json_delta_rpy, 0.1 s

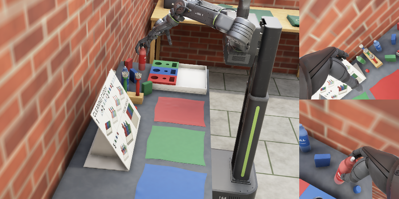R 601 -101 145, 0 34 -94, 100 2 0, 37, tips 12 14 104, 20 63 105, 6 64 105, -8 34 48, -18 35 43. L 454 315 387, 0 0 -100, -100 0 0, 81, tips 13 10 103, 18 -89 104, 3 -90 105, -11 -90 102, -24 -88 86. Base. Camera 292 1920 996, 11 -86 -50, -99 -15 4

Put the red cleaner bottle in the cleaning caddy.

{"right": {"position": {"x": -5.4, "y": 5.9, "z": 8.7}, "grip": 0.28, "thumb": {"thumb_x": 1.2, "thumb_y": 0.7, "thumb_z": -0.1}, "ring": {"ring_x": 0.0, "ring_y": 0.9, "ring_z": -0.8}, "little": {"little_x": -0.5, "little_y": 0.7, "little_z": -1.6}}}
